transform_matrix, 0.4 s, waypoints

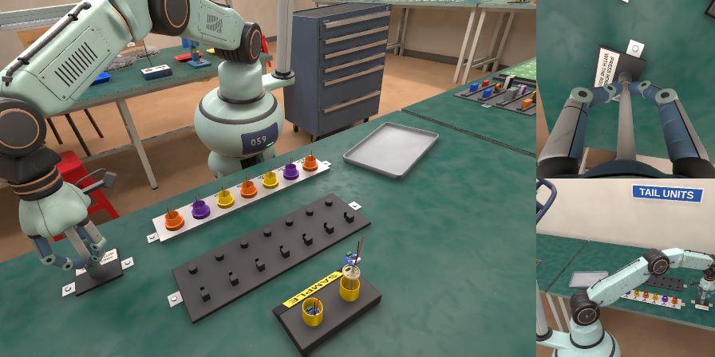R 369 -553 57, 0 0 -100, 97 -24 0, 10, tips 0 -13 146, 11 7 147, -11 6 146. Base. Camera 853 -441 439, -72 40 -57, 54 84 -9
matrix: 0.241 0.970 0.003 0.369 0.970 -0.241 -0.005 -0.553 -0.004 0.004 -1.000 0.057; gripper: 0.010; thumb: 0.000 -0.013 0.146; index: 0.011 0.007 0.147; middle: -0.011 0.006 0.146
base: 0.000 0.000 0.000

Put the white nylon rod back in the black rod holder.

matrix: 0.236 0.972 0.007 0.369 0.972 -0.236 -0.007 -0.553 -0.005 0.008 -1.000 0.058; gripper: 0.013; thumb: 0.000 -0.016 0.146; index: 0.013 0.008 0.147; middle: -0.014 0.008 0.146
